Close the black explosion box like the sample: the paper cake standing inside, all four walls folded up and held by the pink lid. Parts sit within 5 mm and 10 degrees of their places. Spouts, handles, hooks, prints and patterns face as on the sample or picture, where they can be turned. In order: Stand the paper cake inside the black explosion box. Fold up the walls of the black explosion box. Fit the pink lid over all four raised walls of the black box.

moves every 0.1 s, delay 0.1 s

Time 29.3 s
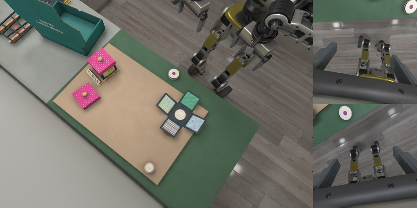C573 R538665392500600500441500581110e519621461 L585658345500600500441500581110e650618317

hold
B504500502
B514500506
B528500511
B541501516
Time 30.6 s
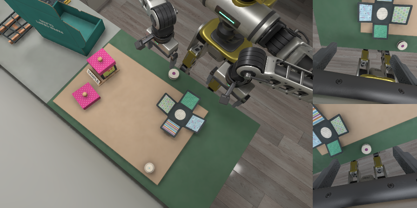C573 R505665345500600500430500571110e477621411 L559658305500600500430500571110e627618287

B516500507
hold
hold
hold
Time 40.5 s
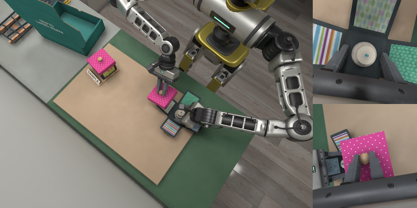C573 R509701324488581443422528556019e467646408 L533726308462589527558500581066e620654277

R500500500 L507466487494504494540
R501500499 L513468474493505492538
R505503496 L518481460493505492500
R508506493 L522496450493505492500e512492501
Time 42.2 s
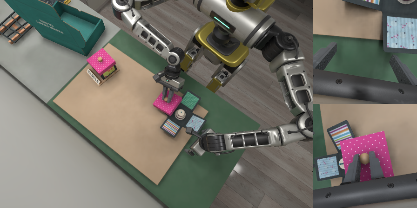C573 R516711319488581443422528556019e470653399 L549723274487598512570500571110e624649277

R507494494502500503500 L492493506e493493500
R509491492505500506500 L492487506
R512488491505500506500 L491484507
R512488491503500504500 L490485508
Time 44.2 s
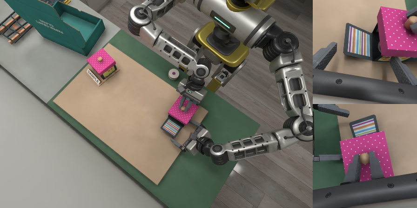C573 R533705307477584451420512558019e488645375 L532717286447567552570500571110e627661278

hold
hold
L500500501
hold
L500500501
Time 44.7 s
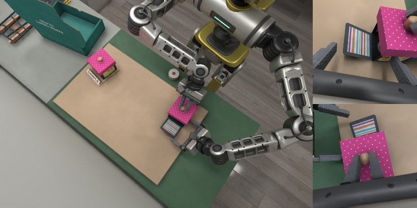C573 R533705307478584451420512558019e488645375 L532717286447567552570500571110e627661278

hold
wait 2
R501506498504500505500 L503511496503503503500
R503510498508500510500 L505522494506505505500
R503508498506500508500 L502523496505510503500
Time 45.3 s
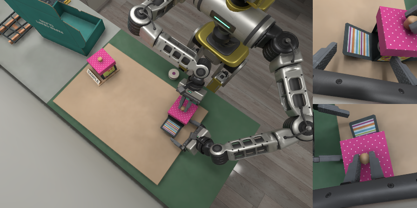C573 R533706307473585454419507558019e492645371 L532720286447564555572500569110e626664279

R500504500 L497514501502515501500
L498505508500516500500
R498502501 L504499511500513500500
R500500501497500503500 L508493510500507500500
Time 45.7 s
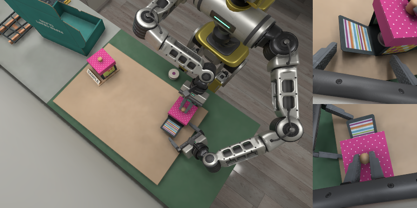C573 R534707307469585457419500559019e493644370 L532725287458561567584499554110e618668279

R501499502493500505500 L508489511
R502497503490500508500 L511487514
R502496503488500510500 L513489517
R502495503486500510500 L514493517
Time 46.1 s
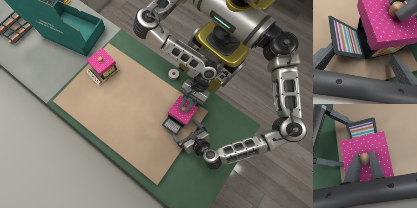C573 R534705307462577448419500559019e495643369 L536720293460561568586500551110e624665279

R502496503487500510500 L513496517e516493500
R501498502492500506500 L512499516
L511500513
R499500499 L508502510
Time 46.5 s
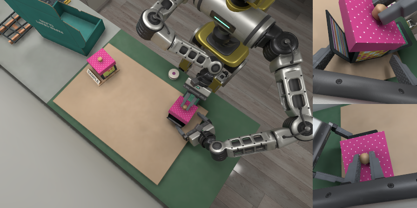C573 R535704308455564438419500559019e498642368 L541719300460561568586500551110e631664279

L506502507
R498501497504500496500 L503503503
R496503496509500493500 L501504501
R495505495513500490500 L499504500
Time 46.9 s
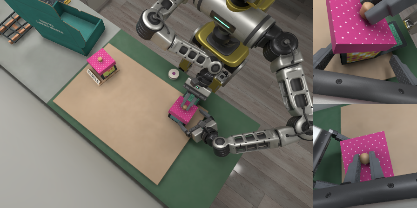C573 R535704308457568441419500559019e496642369 L544720302460561568586500551110e632664280

R495505495514500489500 L499503499
R497505496512500491500 L498502497
R498505497508500494500 L497502495500499500500
R499504498504500496500 L500501490500493500500
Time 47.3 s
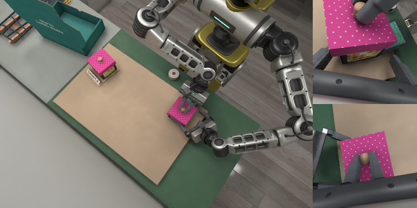C573 R533706306467583455419500559019e494643370 L543721301460561568586499551110e631665279

L505499486499485500500
L517496490499481500500
L526494499500481500500
L526494513500481500500
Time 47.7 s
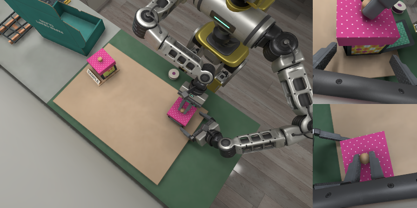C573 R533707305469585457419500559019e493644371 L547720297447562558573500568110e645661283

L520496525500482500500
R500501500 L516500531500482500500
L514504531500482500500
L509505525500484500500
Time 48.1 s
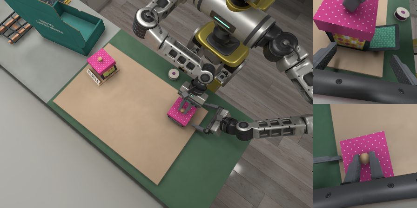C573 R533707305469585457419500559019e493644371 L556719308433562541552500585110e660657291

L504506517500486500500
L501506513500487500500
L498507509500489500500
L495507506501490500500
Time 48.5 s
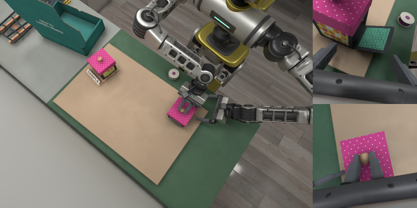C573 R533707305469585457419500559019e493644371 L557722316426562526534500594110e662657292

L493509504501491500500
L492508502500491500500
L491503497500494500500
L491498491
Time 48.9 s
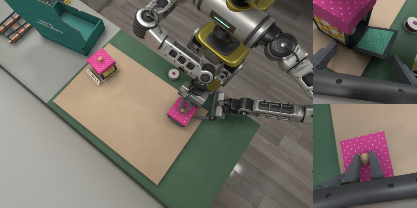C573 R533707305469585457419500559019e493644371 L554725317423562517521500598110e659661291

L491492488
L491487488
L489486485
R500500500 L487487483
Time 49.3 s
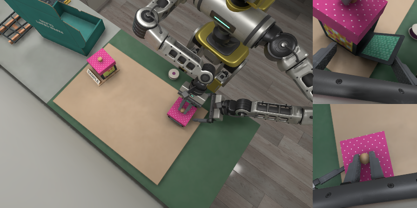C573 R533707305469585457419500559019e493644371 L551722313423562516521500598110e658660290

R500498499503500498500 L487490483
R499496499507500495500 L488493484
R499495498511500491500 L490497487e492497495
R498494498513500489500 L492499489e492498496
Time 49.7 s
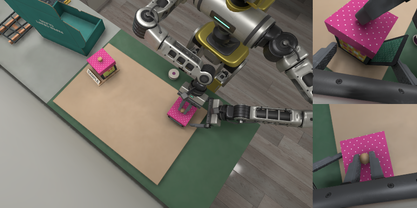C573 R533706305473589463419500559019e493644371 L545717305423562517521500598110e655658287

R498494498515500488500 L493501490e494500497
R499495498515500489500 L494502492e493501497
R500497498509500493500 L495503493
R500499500502500498500 L496504494
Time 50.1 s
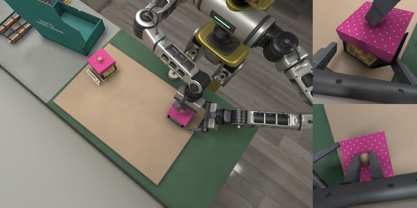C573 R532704304488598483419500559019e494645370 L543718301423562516521500598110e652658286

R501502502494500504500 L498505497
R502504504488500509500 L500506500
R503505504486500512500 L502508502
R503505504486500512500 L503511504
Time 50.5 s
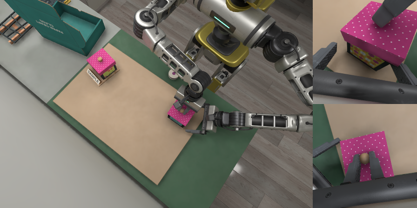C573 R532705305480594472419500559019e493643371 L542720300423562516521500598110e651659286

R503504503488500510500 L504516504498500494500
R502502502491500507500 L503518503497500487500
R501501501495500503500 L500512499497500489500
R500501501498500501500 L498504496
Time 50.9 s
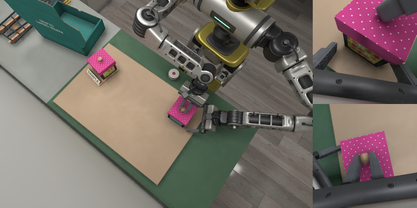C573 R534706306469585458419500559019e494642371 L543726302430570515521500598110e647661284

R500502500 L500500500
R500503500 L503499504
L504499504
hold
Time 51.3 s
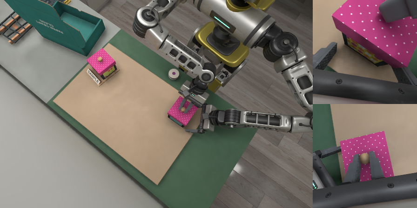C573 R533707306469585457419500559019e494643370 L544726302432572514521500598110e648661284

hold
hold
R500500500500500500528 L509498500
L518494500
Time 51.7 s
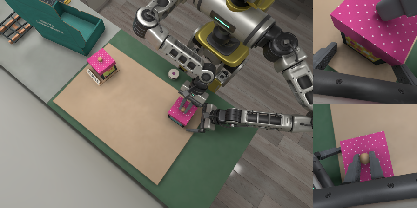C573 R533707306469585457419500559040e494643370 L545726302432572514521500598110e649660285

R502495502 L526487498
R503487504 L529483496
R505473507 L528482495
R507463510 L523483496
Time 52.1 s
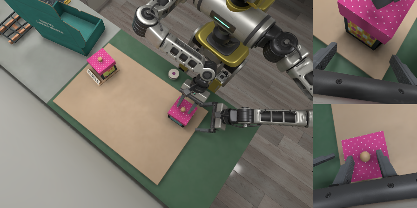C573 R534703308469585457419500559047e493641371 L555721302432572514520500598110e659656290

R508466510 L516486497
R506475507 L511490497
R503487503 L506495498
hold
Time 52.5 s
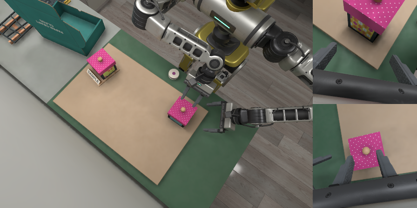C573 R537690311469585457419500559047e494633373 L562715300432572514521500598110e668653297

hold
hold
R500500500
hold
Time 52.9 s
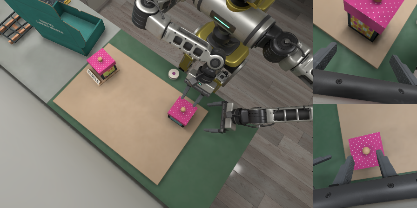C573 R537690311469585457419500559047e494633373 L562715300432572514521500598110e668653297

hold
hold
hold
hold
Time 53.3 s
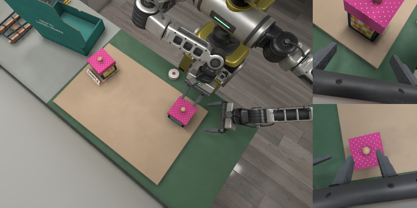C573 R537690311469585457419500559047e494633373 L562715300432572514521500598110e668653297

done
